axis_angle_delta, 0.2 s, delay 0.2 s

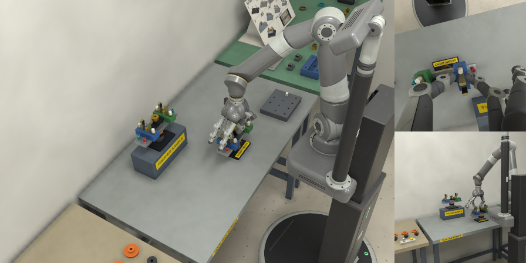R 416 137 169, 0 4 -100, 14 99 4, 20, tips 0 -23 175, 30 115 164, 0 21 178, -30 114 165. Base. Camera -394 1237 1494, 49 -53 -69, -77 -64 -6

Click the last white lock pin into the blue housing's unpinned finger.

position: 0.5 -6.0 3.0; rotation: -0.96 0.27 -0.04 0.5; gripper: 2.3; thumb: 0.0 -0.1 0.1; index: 0.0 0.9 -0.7; middle: 0.0 0.1 0.0; ring: 0.0 1.0 -0.8
base: 0.0 0.0 0.0
